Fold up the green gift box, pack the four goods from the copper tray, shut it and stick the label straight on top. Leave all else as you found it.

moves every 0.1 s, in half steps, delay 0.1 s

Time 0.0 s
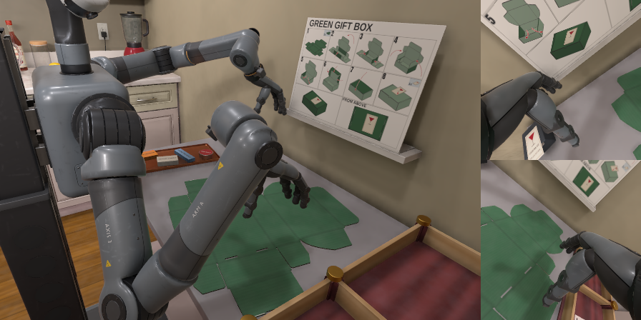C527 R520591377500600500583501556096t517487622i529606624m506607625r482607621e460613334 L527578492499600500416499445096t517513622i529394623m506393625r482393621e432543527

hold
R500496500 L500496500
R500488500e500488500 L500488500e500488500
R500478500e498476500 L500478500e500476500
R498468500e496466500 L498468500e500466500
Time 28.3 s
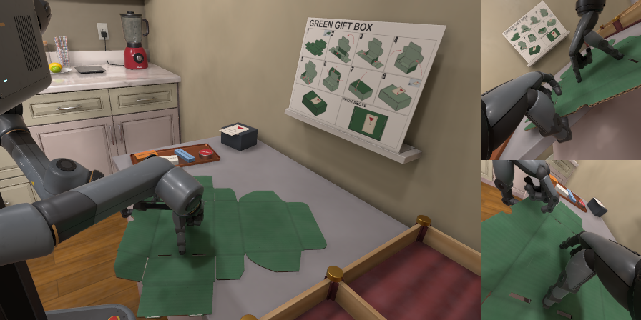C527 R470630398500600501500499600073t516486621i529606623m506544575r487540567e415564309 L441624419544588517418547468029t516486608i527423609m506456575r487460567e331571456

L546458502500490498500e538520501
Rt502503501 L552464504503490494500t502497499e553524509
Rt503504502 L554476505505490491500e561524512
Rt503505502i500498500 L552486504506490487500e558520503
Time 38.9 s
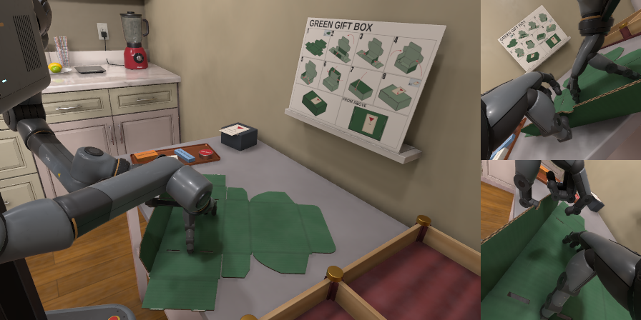C527 R476632402501600500506500600096t516473615i531619615m506624615r481620613e420565314 L458617420546587516418549471029t517485609i527423609m506456575r487460567e344576459

Rt501501500m500490505 L544496501506492483500t501498498e562512520
Rm500489505 L542504501506494481500e559510515
R493520493m500489505 L540510501506496485500t501497499
Rm500488505 L534514502t501498499
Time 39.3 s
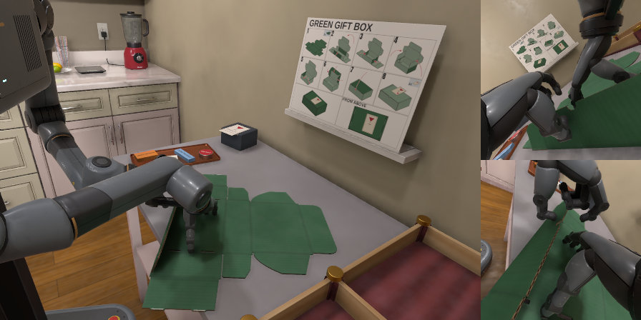C527 R476632402501600499506500600096t516475616i531619615m506624615r481620613e420565314 L467616420556580523426560470028t517484607i527423609m506456575r487460567e356579462

Rm500487505 L502504502500508504500e487498506
Rt501499499m500486506 L457488505499522510500
Rm500485506 L433492518498528514500
Rt501498499m500484506 L431508534496530516500t500501500
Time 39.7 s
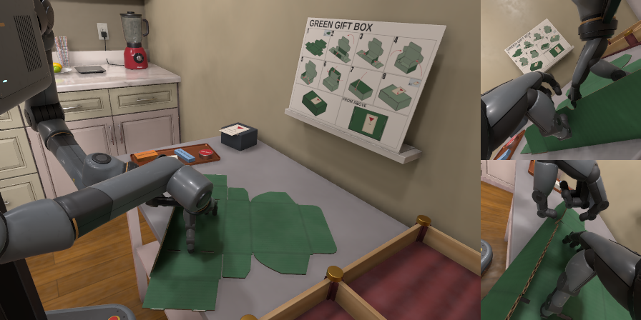C527 R476632402501600499506501600096t517475616i531619615m506624615r481620613e420565314 L461615421554583515420556480026t518482607i527423609m506456575r487460567e350577469

Rm500484506 L445518550496532516500
Rm500484505 L466520562498530514500t500502501
Rt500498498 L484512548499520510500
Rm500485505
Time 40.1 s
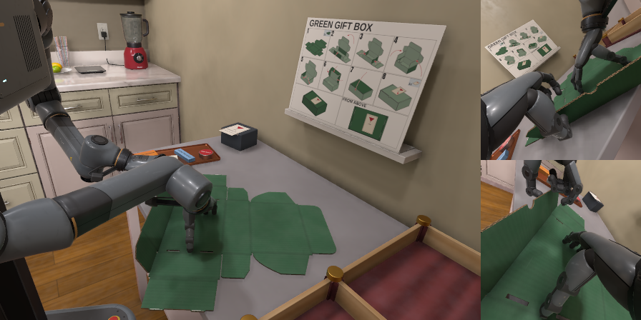C527 R476632403501600500506500600096t518474616i531619615m506621616r481620613e420565314 L452619431548587504413548495027t518483607i527423609m506456575r487460567e343569484

R495522489492500503500t500497498m500485505
Rt499496498
Rm500485506
hold
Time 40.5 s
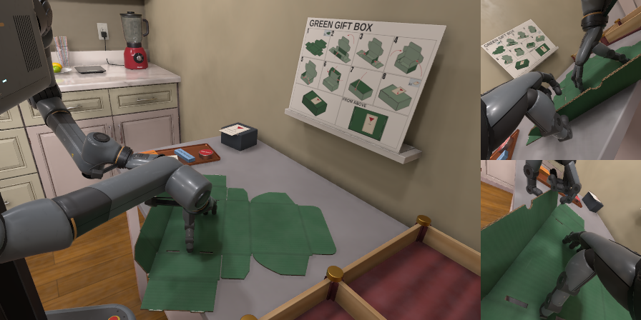C527 R476632403501600500506500600096t517474615i531619615m506619616r481620613e419565314 L452619432548588503412548496028t518484608i527423609m506456575r487460567e342568487

R502502500500500500500t499497498
hold
Rt499499499m500493502
Rt500502501m500498501
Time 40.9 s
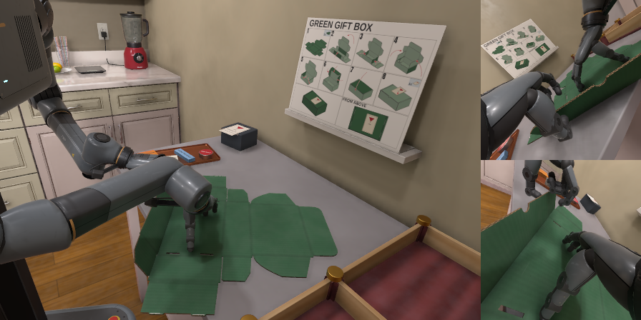C527 R476631403502600503506497600096t517471614i531619615m506611620r481620613e419565313 L452619432548588503412548496028t518484608i527423609m506456575r487460567e342568487

Rm500499500
R497514494492500503500t501500500m500501500 L500504520500508504500
R496528487485500504500t500499499m500503499 L499510556499520510500
R494532485483498506500m500503499 L501510561499522510500
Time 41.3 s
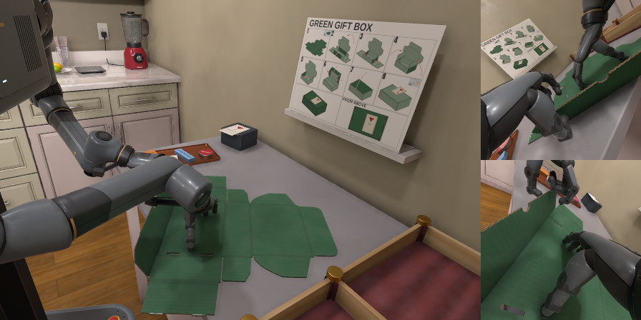C527 R476631403502600501506499600096t517474616i531619615m506614618r481620613e419565314 L452619435546589500411546500028t518484608i527423609m506456575r487460567e342566489

R493532489m500501501 L502506532
Rm500498503 L505502509500502502500
hold
Rt500497498
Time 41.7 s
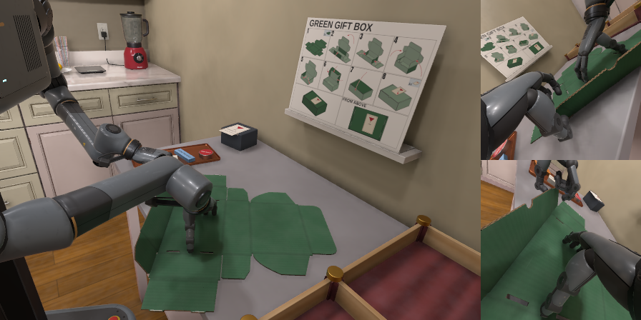C527 R476632402501600499506501600096t517476617i531619615m506623615r481620613e420565314 L451620441543590497410543507028t518484608i527423609m506456575r487460567e343561497

Rm500494505 L505504509500506502500
Rt500495498m500493505 L509510523500520504500
Rt500494497 L512512532501528504500
Rm500492505 L514510532501530504500
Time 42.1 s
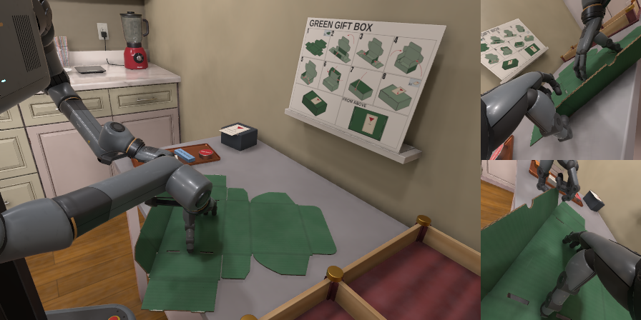C527 R476632402501600499506501600096t517474616i531619615m506623615r481620613e420565314 L452621444541591493410541516028t518484608i527423609m506456575r487460567e344559501

R497526492487500504500 L515508526501532506500
R495526491m500490505 L517506522499532506500
Rm500489506 L527498509501524508500
Rt500501500m500488506 L541486497504512513500
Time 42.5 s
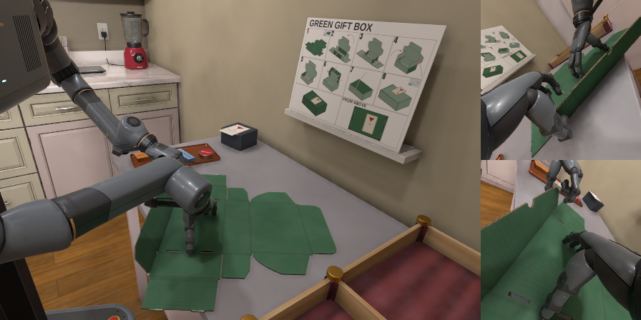C527 R476632402501600500506500600096t517471614i531619615m506624615r481620613e419565314 L455623448535593485415538537028t518484608i527423609m506456575r487460567e350553508

R497526494 L549482496508502519500
Rt500502501m500487506 L545488494509500521500
Rm500486506 L540492487511502522500t499499500
L535494478511504522500
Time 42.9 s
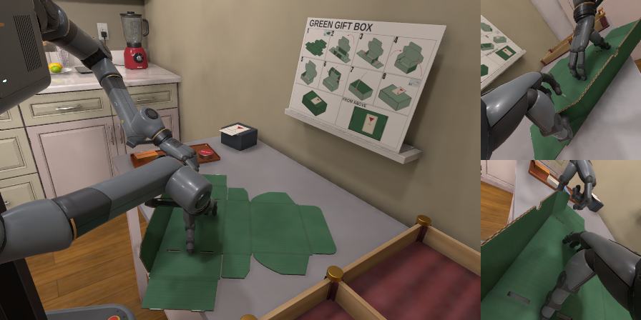C527 R476632402501600500506500600096t517472614i531619615m506624615r481620613e419565314 L463620447521597490412524542029t518485608i527423609m506456575r487460567e375540519

Rm500485506 L532494472509504521500t499499499
Rm500484507 L528496467509502521500
L523498463509498521500t500499499
Rm500483507 L515502460509494521500e574484473
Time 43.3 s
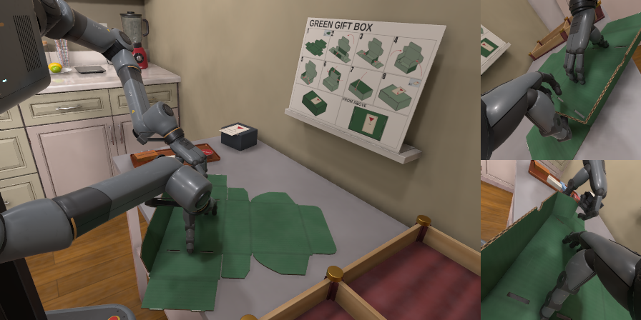C527 R476632402501600500506500600096t517472615i531619615m506623616r481620613e420565314 L469619439504600498410504544028t516484608i527423609m506456575r487460567e399531517

Rt499499499 L507506461509490521500
Rm500483506 L500508466509486521500t501499500
Rt499498498m500482506 L494510469509482521500
Rt500500501 L489512474508480519500
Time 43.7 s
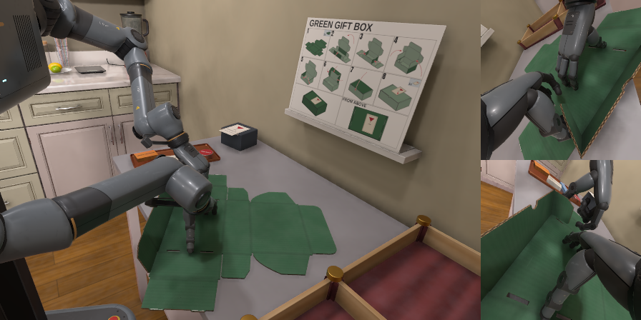C527 R476632402501600500506500600096t516471614i531619615m506622616r481620613e419565314 L468621433490599504408489537027t516483607i527423609m506456575r487460567e408530512

Rt501502501m500482506 L486512480504478517500
L484512484504476515500
Rm500482506 L487504490502480512500t502501500
Rt500501501 L498478504501490506500
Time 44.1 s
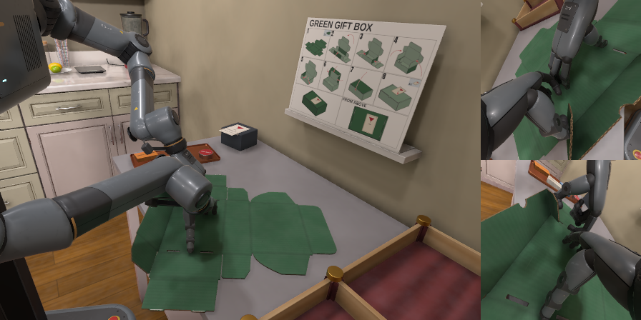C527 R476632403501600500506500600096t517472614i531619615m506621616r481620613e419565314 L463622429475597505405475519027t517483607i527423609m506456575r487460567e414534507

Rm500482507 L508456515e502466516
L512448520e500458520
L508456515e498464516
Rt500501500m500482506 L507478509t499500500e499480508
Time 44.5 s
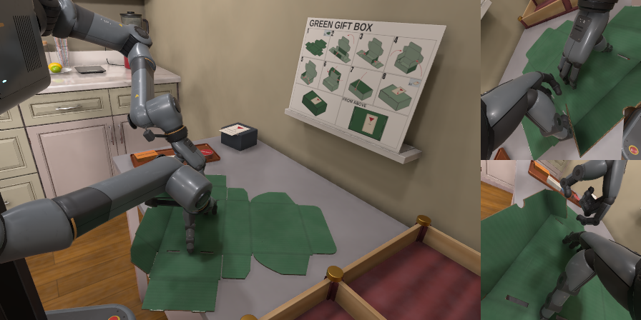C527 R476632403501600500506500600096t517472615i531619615m506621617r481620613e420565314 L464613432475597505405475518028t518484607i527423609m506456575r487460567e414528509

Rt500502500 Le500496502
L504502500
hold
Rt500498499
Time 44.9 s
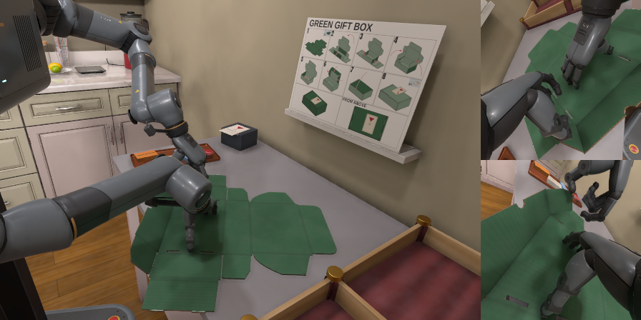C527 R476631403501600500506500600096t517476616i531619615m506620617r481620613e420565314 L464611432475597505405475518028t517484607i527423609m506456575r487460567e413526510

hold
Rt500497499 L506504503
Rt500497499
Rt500497498
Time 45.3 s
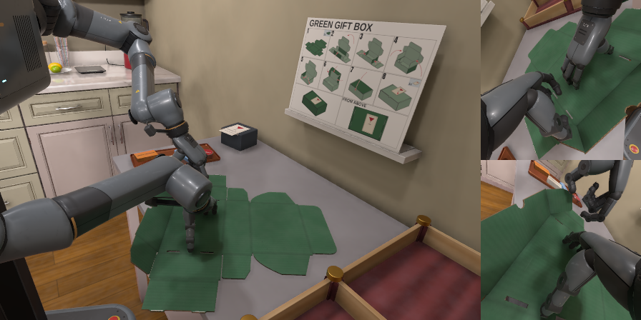C527 R476631403501600500506500600096t517474616i531619615m506620617r481620613e420565314 L465612433475597505405475518028t517484607i527423609m506456575r487460567e413526510

Rt500498499
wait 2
R495530489
R495530491 L501502504 B500500498
R495530493485498506500m500484506 L501502506500498500500 B500500494
R495530495t500501500 L501502506 B500500489
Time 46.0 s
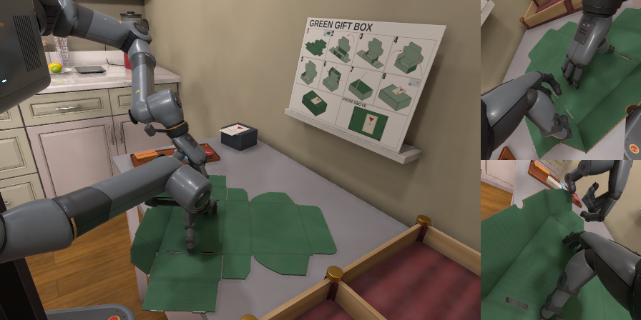C527 R476631403501600501506499600096t517472615i531619615m506619617r481620613e419565314 L464612433475597505405475518028t517484607i527423609m506456575r487460567e413525511

R494530497485498504500 L501502508500498502500 B500500484
R496528498485496504500m500483506 L501502510500496502500 B500500482
R496528501485496504500 L498502514500496500500 B500500480
R497530512485494504500 L495502522500494500500 B500500480
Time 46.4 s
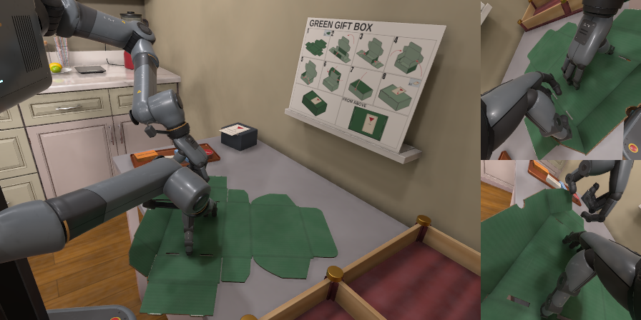C527 R476632400501600500508500600096t517475616i531619615m506622617r481620613e417565313 L465612430475597505406474520028t517484607i527423609m506456575r487460567e417525509

R496530516485494506500t500497499 L495502526500492500500 B500500479
R496530518485494506500 L495502528500492500500 B500500480
R496530518487494504500m500481506 L497502528500494500500 B500500480
R496530516485492504500t501499499m500481505 L497502526500494502500 B500500482
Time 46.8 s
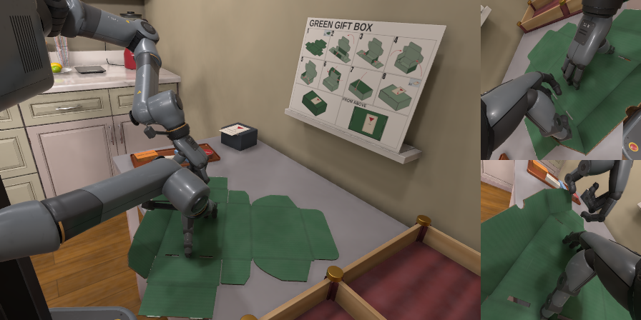C527 R476632399501600500509499600096t516473615i531619615m506621616r481620613e414566314 L466612429475597505406475522028t517484607i527423609m506456575r487460567e420524509

R496528514485492504500 L495502526500494502500 B500500484
R496528514485494506500m500481505 L495502524500494500500 B500500488
R495528511485496506500 L497502522500494500500 B500500492
R495530507485496504500 L498502518500494500500 B500500496
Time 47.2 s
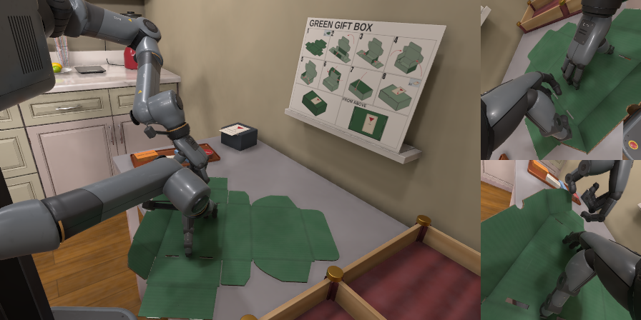C527 R476631399501600500508500600096t518475616i531619615m506618616r481620613e414566315 L466612430475597505406475521028t517484607i527423609m506456575r487460567e421522510

R493530505487496504500m500484506 L498502514500496500500
R494530503487496506500t499496498m500487506 L499502512
R492530501 L501502510500498502500
R492532497m500492505
